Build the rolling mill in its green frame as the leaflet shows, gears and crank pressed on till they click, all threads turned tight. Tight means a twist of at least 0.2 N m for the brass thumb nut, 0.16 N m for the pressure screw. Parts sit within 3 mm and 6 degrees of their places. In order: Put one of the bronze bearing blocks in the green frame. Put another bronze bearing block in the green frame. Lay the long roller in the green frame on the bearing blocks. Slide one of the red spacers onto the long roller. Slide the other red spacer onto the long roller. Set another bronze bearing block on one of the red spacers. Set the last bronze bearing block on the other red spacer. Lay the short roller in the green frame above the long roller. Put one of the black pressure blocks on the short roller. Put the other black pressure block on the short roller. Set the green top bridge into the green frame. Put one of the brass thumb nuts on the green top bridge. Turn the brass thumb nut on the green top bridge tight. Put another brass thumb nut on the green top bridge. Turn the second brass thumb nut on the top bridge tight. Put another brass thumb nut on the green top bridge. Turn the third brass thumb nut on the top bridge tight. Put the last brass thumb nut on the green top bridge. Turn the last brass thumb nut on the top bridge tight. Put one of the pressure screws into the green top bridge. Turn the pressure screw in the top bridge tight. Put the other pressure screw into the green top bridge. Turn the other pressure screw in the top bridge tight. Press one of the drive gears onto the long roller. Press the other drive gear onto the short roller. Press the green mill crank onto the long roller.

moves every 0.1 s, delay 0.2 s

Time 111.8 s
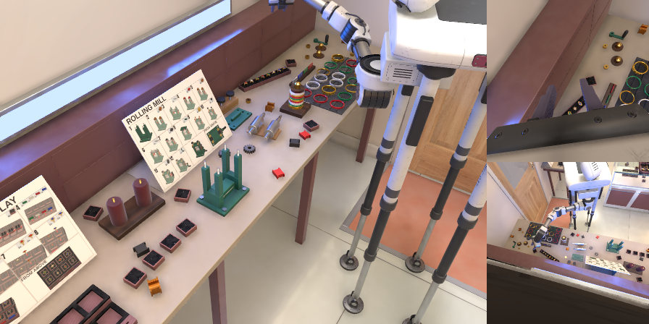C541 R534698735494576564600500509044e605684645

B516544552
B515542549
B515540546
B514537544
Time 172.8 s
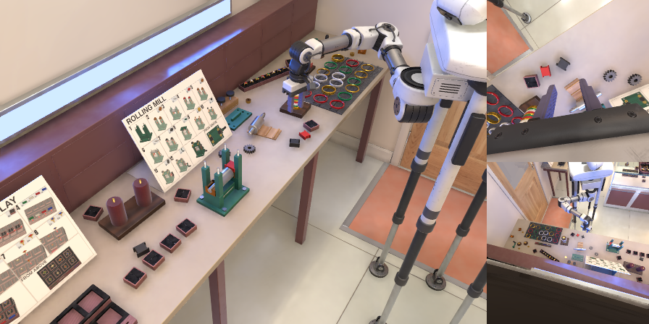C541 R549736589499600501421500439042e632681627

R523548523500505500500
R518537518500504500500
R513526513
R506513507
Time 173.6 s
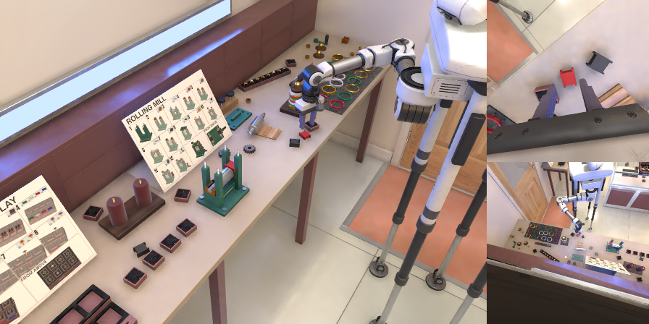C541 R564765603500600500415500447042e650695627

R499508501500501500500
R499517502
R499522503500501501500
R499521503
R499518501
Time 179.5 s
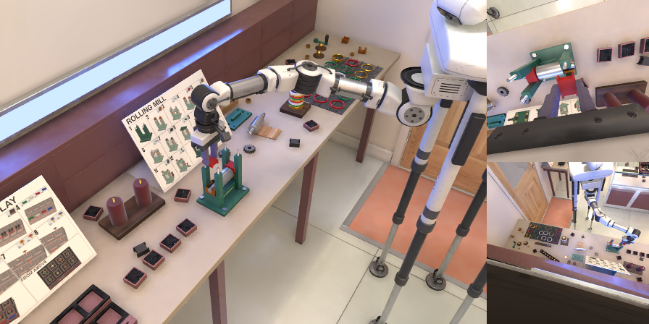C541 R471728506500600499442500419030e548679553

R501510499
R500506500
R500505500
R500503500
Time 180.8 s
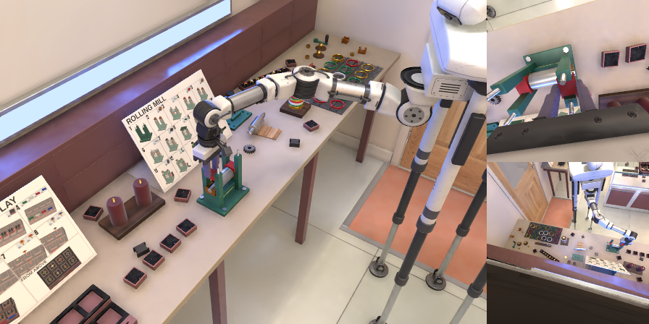C541 R472740506500600499442500419030e547686556

R500515499
R500510500
hold
hold
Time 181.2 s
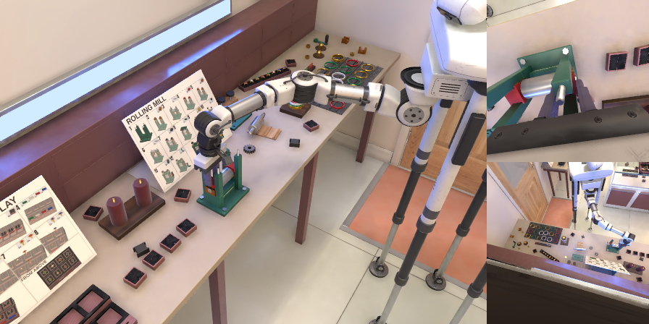C541 R472750506500600499442500419030e547690556

hold
R500500500500500499512
hold
hold
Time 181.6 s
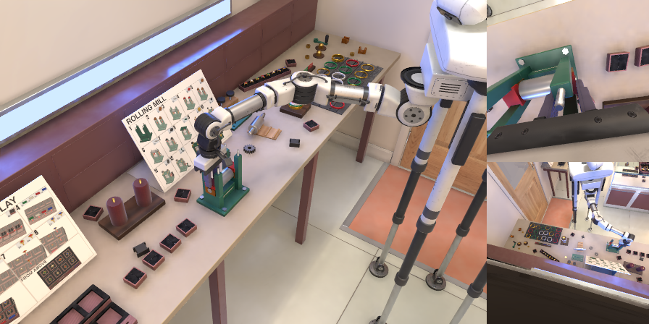C541 R472751506500600499442500419030e547691556

hold
hold
hold
hold
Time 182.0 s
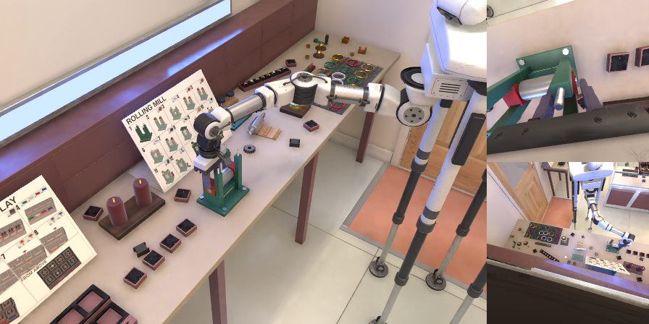C541 R472751506501600499442500419042e547691556

hold
R500487500
R500472500
R500457500500500501500
R501450500
R501446500
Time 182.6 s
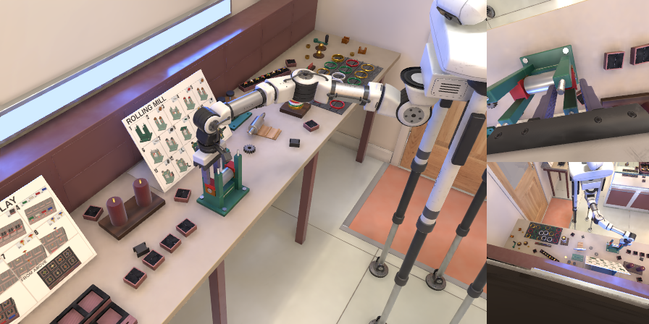C541 R472743506501600499442500419042e547688556

R500445499
R500447500
R500450500
R500460500
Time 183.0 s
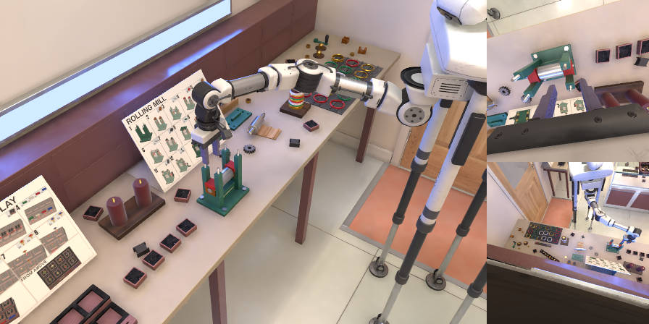C541 R472721506500600499442499419042e548678553

R500471500
R500486500
R500495500
hold
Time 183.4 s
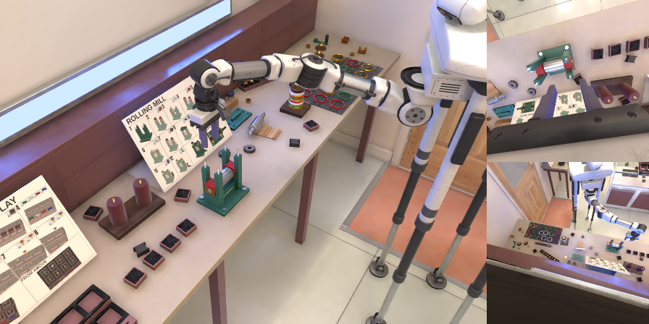C541 R472707506500600499442499419042e550670548

hold
B501499499
B504494495
B508488488
B513481481
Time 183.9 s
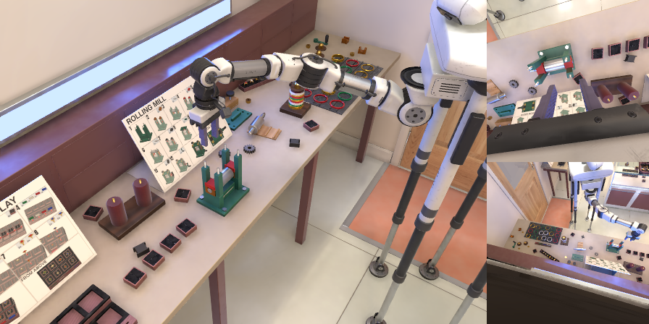C541 R472706506500600499442500419042e550670547

B517475475
B521469471
B523464466
B525460463
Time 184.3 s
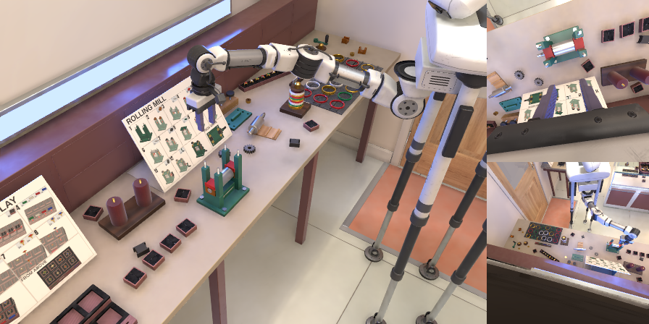C541 R468706528500600499437500422042e548670562

B527457460
B529456458
B529456457
B528456458
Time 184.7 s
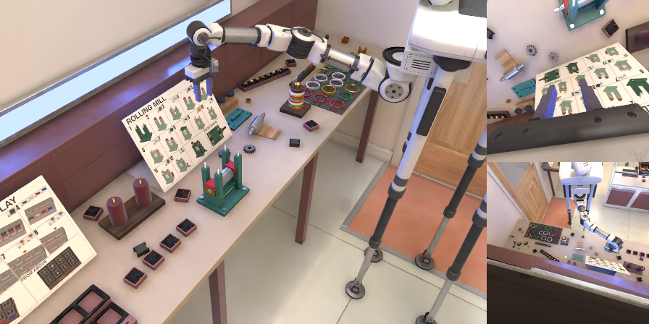C541 R464706566500600499430500429042e547670595

B527457459
B526460462
B524464465
B521468470
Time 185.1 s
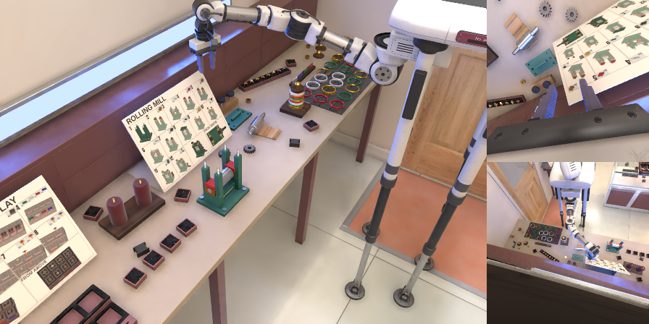C541 R464706614500600499422500438042e550670633

B517473474
B513480480
B509486486
B505493493
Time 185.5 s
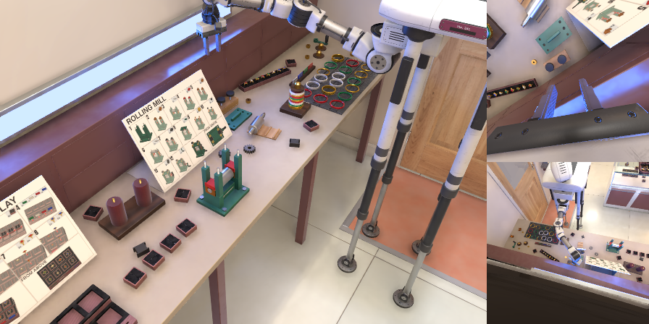C541 R468706650500600499417499445042e555670661

hold
hold
hold
hold
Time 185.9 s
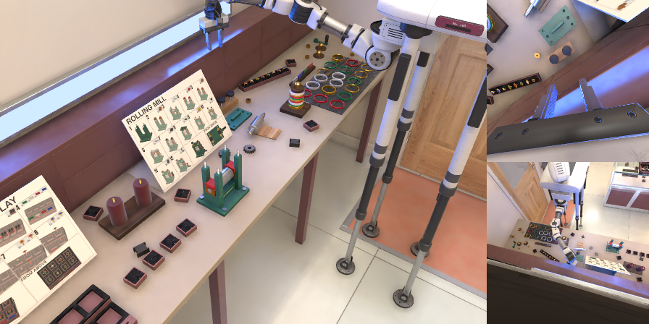C541 R470706660500600499415499447042e557670669

hold
hold
hold
R510500509501502500500
R520500520501504501500
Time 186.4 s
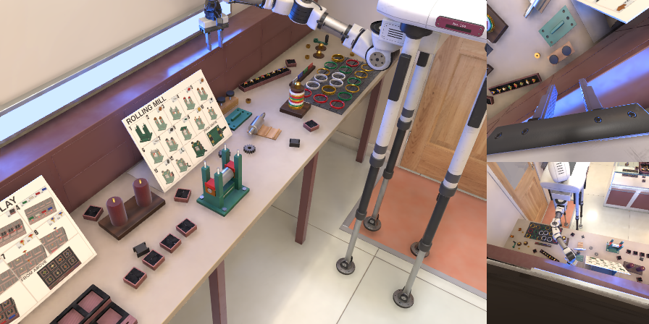C541 R470706659500600499415500447042e557670668

R532499534502506501500
R540499541502507501500
R546499545503508501500
R548499546503508502500
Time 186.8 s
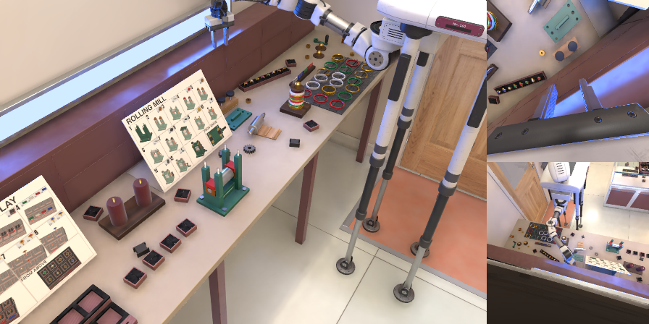C541 R477706667499600501413500451042e565668679

R549499547503508501500
R549499548503508501500
R549500548503509501500
R549500548503509501500
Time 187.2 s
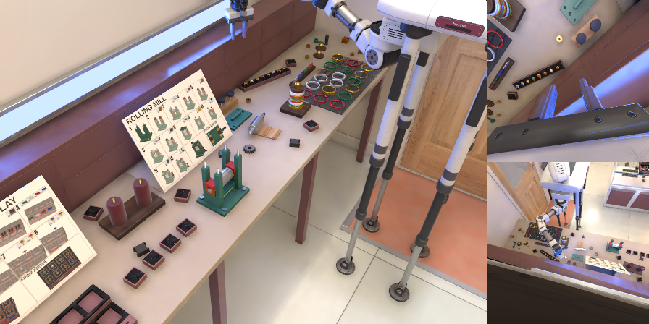C541 R496706685497600506408500461042e586666698

R549499548503509500500
R549499547504508500500
R549499547504508500500
R550500547504508500500
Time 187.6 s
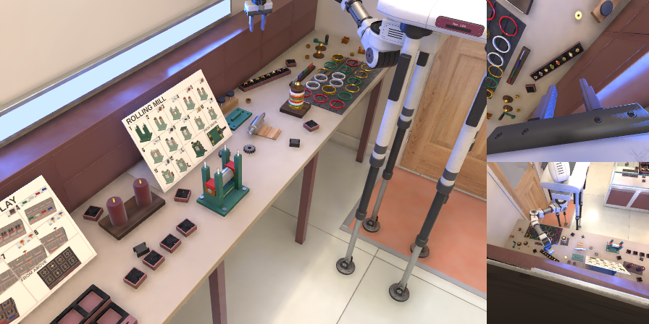C541 R517706704497599511404500473042e608664708

R550500547503509500500
R550500546503509500500
R550500546504509500500
R550500546504508500500
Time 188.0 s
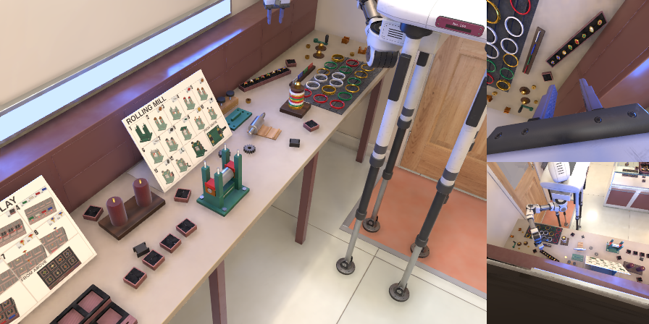C541 R538706723497599517401500485042e628663711

R550500546504508500500
R550499547504508500500
R550500546504509499500
R550500546504509499500
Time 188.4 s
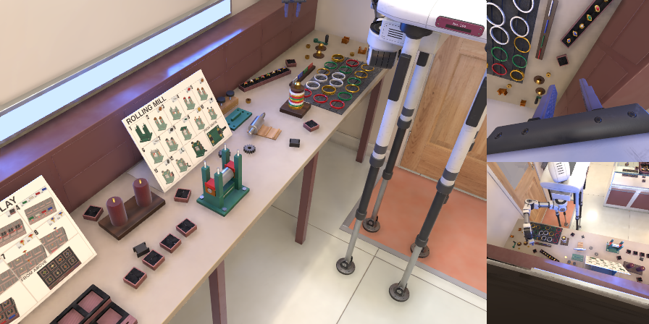C541 R558706742499598522400500496042e646664710

R549503546504508500500
R550507546504508500500
R549513545504509499500
R548519543504509499500
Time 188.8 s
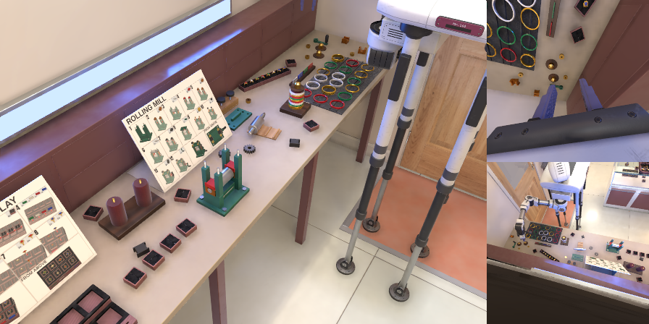C541 R579706761503596527400500509042e659665708

R545526541504509499500
R544533539504509499500
R541538537504508499500
R540541536504508499500
